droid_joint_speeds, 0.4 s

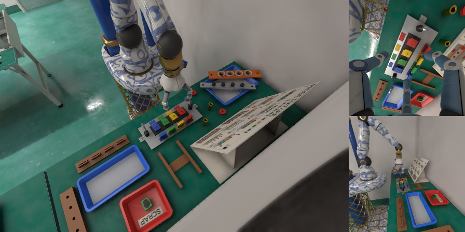R joints -7 7 -6 129 1 44 5, 386 7 148, -1 0 -100, 100 -8 -1, 87, tips 0 -52 147, 44 26 147, -44 26 147. Torso joints 519. Base. Camera 746 -204 678, -46 26 -85, 57 82 -5

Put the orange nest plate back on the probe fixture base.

[-0.46, 0.07, 0.25, -0.13, -0.04, 0.05, 1.04, 0.35, 0.000, 0.000, 0.000, 0.002, 0.001, 0.000, 0.000, 0.000, 0.000, 0.000, 0.000, 0.000, 0.000]
